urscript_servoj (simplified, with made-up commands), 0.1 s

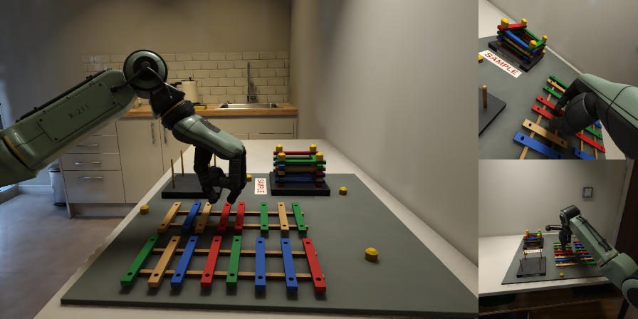R joints -25 9 110 -19 -87 29, 582 179 63, 0 0 -100, 99 -14 0, 6, tips 20 38 149, 21 74 150, 8 53 90, -13 48 80. Torso joints 690. Base. Camera 605 -366 284, 2 96 -26, 100 -3 -2
servoj([-0.4386, 0.1556, 1.9271, -0.3371, -1.5215, 0.4985])
rq_move(241)
set_thumb([0.020, 0.038, 0.149])
set_index([0.021, 0.074, 0.150])
set_middle([0.008, 0.053, 0.090])
set_ring([-0.013, 0.048, 0.080])
set_torso([0.690])
set_base([0.000, 0.000, 0.0000])

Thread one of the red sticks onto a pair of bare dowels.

servoj([-0.4360, 0.1527, 1.9118, -0.3354, -1.5036, 0.5024])
set_index([0.021, 0.075, 0.150])
set_base([0.000, 0.000, 0.0003])
